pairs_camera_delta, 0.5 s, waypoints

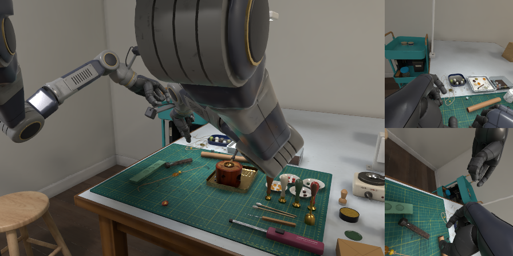R -22 26 919, 28 81 52, -39 -40 83, 16, tips 15 25 124, 16 68 125, 6 43 74, -10 40 66, -21 39 60. L -93 -81 971, 62 78 -1, -35 27 -90, 32, tips 16 -15 108, 15 -79 109, 7 -44 74, -10 -40 66, -22 -39 60. Camera 401, 0 -96 -29

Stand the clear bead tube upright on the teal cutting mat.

R: position x=-31 y=+39 z=+11 rotation rx=+2.3 ry=-2.8 rz=-17.5 grip=-1 thumb thumb_x=+0 thumb_y=+0 thumb_z=+1 index index_x=+0 index_y=+0 index_z=+0 middle middle_x=+0 middle_y=+0 middle_z=+0 ring ring_x=+0 ring_y=+0 ring_z=+0 little little_x=+0 little_y=+0 little_z=-1 | L: position x=-1 y=-1 z=+0 rotation rx=+0.2 ry=-0.3 rz=+0.8 grip=-1 thumb thumb_x=+0 thumb_y=+0 thumb_z=+0 index index_x=+0 index_y=+1 index_z=+0 middle middle_x=+0 middle_y=+0 middle_z=+0 ring ring_x=+0 ring_y=+0 ring_z=+0 little little_x=+0 little_y=+0 little_z=+0
